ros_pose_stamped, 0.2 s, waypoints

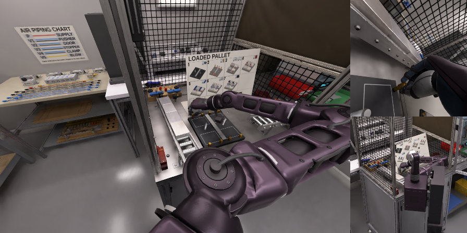R 231 -508 50, 29 -22 -93, 95 15 26, 3, tips 12 32 105, 21 49 106, 5 46 105, -9 36 47, -18 35 43. Base. Head -60 43. Camera 90 -75 447, 36 -63 -68, -87 -50 0
pose: {position: {x: 0.2311, y: -0.5085, z: 0.0497}, orientation: {x: 0.650, y: 0.738, z: 0.014, w: 0.182}}
gripper: {position: 0.0033}
thumb: {thumb_x: 0.0124, thumb_y: 0.0316, thumb_z: 0.1053}
index: {index_x: 0.0206, index_y: 0.0490, index_z: 0.1061}
middle: {middle_x: 0.0051, middle_y: 0.0460, middle_z: 0.1050}
ring: {ring_x: -0.0088, ring_y: 0.0362, ring_z: 0.0467}
little: {little_x: -0.0183, little_y: 0.0348, little_z: 0.0430}
base: {forward: 0.0000, left: 0.0000, turn_left: 0.000}
head: {pan: -1.050, tilt: 0.751}

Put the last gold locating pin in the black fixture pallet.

pose: {position: {x: 0.2309, y: -0.5091, z: 0.0495}, orientation: {x: 0.650, y: 0.738, z: 0.014, w: 0.182}}
gripper: {position: 0.0000}
thumb: {thumb_x: 0.0149, thumb_y: 0.0427, thumb_z: 0.1019}
index: {index_x: 0.0187, index_y: 0.0411, index_z: 0.1034}
middle: {middle_x: 0.0051, middle_y: 0.0450, middle_z: 0.1040}
ring: {ring_x: -0.0090, ring_y: 0.0365, ring_z: 0.0463}
little: {little_x: -0.0180, little_y: 0.0347, little_z: 0.0430}
